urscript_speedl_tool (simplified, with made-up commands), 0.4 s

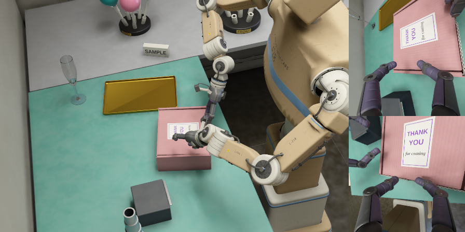R 23 1488 1336, -30 86 -41, -7 41 91, 37, tips 0 -26 146, 0 27 146. L -71 1476 1224, -47 72 52, 84 55 0, 45, tips 0 31 146, 0 -31 146. Base. Camera 1628, -5 73 68, 100 7 0

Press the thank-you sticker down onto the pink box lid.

right: speedl(in_tool([0.103, -0.021, 0.062, 0.00, 0.03, -0.21]), a=5)
right: rq_move(208)
right: set_thumb([0.000, 0.010, 0.000])
right: set_index([0.000, -0.009, 0.000])
left: speedl(in_tool([0.004, -0.041, 0.074, -0.17, -0.12, -0.09]), a=5)
left: rq_move(164)
left: set_thumb([0.000, 0.000, 0.000])
left: set_index([0.000, 0.000, 0.000])
set_base([0.000, 0.000, 0.000])
